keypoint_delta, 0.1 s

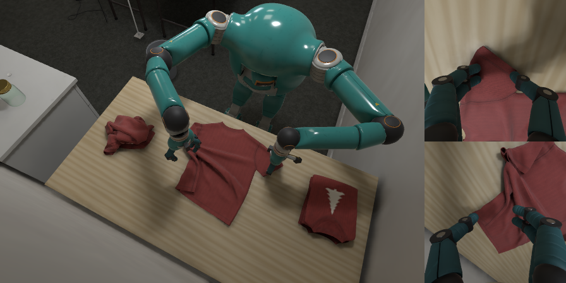R -93 809 356, 1 100 0, 83 -1 56, 59, tips 0 -39 145, 12 38 146, -12 38 147. L 254 932 360, 0 100 1, -45 0 -89, 50, tips 0 34 145, 12 -33 147, -12 -33 146. Base. Camera 950, 1 90 44, 100 -1 0

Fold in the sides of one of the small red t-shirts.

R500500500496500497503500503t500500500 L502500503503500504499500496t500500500i500499500m500500501 B502500500
